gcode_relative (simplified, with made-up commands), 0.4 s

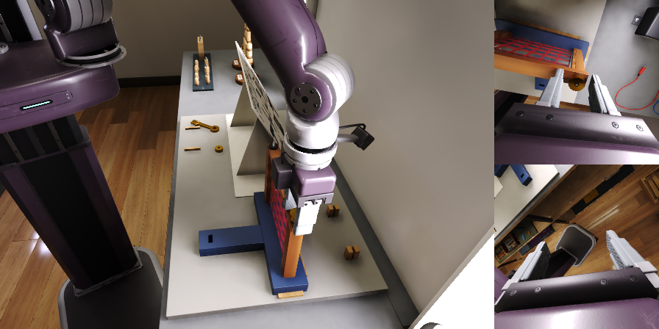R 320 -145 319, 16 40 -90, 67 -72 -21, 94. L 510 383 220, 0 0 -100, 94 -35 0, 43. Base. Camera 749 143 602, -66 39 -64, 51 86 1

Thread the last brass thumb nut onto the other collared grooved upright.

T2 G91 G1 X-2.4 Y-1.0 Z12.4 A-0.1 B0.1 C0.5 S43.4
